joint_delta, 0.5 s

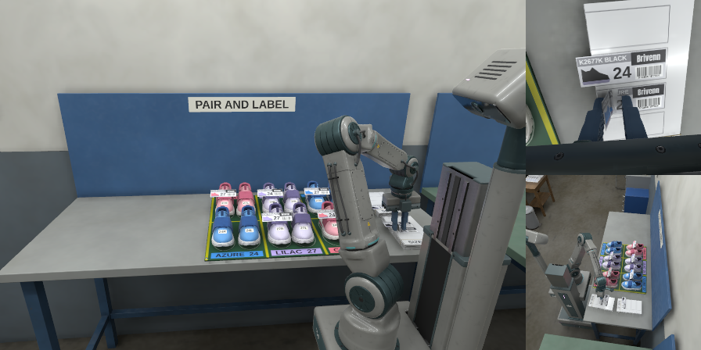R joints 50 25 -88 120 25 58 -57, -166 -316 36, -9 0 -100, -99 6 9, 20. Torso joints 296. Base. Camera 402 646 585, -9 -94 -34, -100 10 1

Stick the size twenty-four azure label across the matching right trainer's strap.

R498501499501500497501480 B500500500
